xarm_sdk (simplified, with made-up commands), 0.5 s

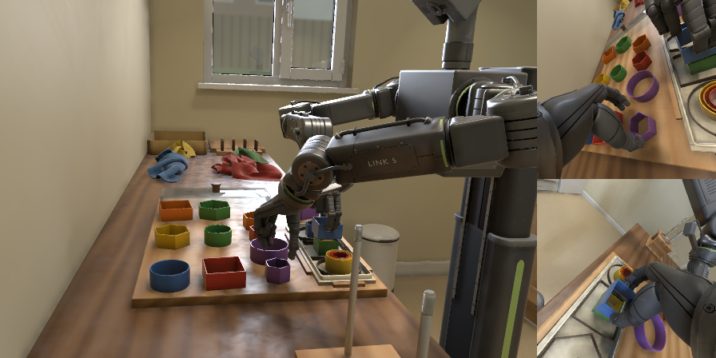R 378 130 91, -1 0 -100, 0 100 0, 48, tips 13 8 105, 20 68 106, 5 68 105, -8 35 47, -18 35 43. L 502 244 82, 0 -1 -100, -50 87 -1, 57, tips 12 -5 105, 20 -74 106, 6 -74 105, -8 -34 55, -18 -33 50. Base. Camera 653 1009 388, -16 -96 -22, -99 15 4
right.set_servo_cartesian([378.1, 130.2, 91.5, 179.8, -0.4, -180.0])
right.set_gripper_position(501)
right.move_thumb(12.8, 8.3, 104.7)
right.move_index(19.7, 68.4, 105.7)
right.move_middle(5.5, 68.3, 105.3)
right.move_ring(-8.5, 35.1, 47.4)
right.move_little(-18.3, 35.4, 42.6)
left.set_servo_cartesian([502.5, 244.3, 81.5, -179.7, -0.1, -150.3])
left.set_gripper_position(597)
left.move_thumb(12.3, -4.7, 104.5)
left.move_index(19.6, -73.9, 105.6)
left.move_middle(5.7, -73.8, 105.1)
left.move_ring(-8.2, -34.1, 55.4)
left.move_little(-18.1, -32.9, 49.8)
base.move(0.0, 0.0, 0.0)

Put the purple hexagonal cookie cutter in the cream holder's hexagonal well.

right.set_servo_cartesian([378.3, 131.4, 86.2, 179.8, 0.1, -179.5])
right.set_gripper_position(347)
right.move_thumb(13.6, 20.9, 103.8)
right.move_index(19.9, 61.8, 105.4)
right.move_middle(5.3, 61.7, 104.2)
right.move_ring(-8.6, 35.3, 47.4)
right.move_little(-18.0, 35.4, 42.5)
left.set_servo_cartesian([503.0, 243.5, 62.6, -180.1, 0.0, -149.8])
left.set_gripper_position(598)
left.move_thumb(12.3, -4.5, 104.5)
left.move_index(19.6, -74.1, 105.6)
left.move_middle(5.7, -74.0, 105.1)
left.move_ring(-8.3, -34.2, 54.9)
left.move_little(-17.7, -32.9, 49.1)
base.move(0.0, -0.2, 0.0)
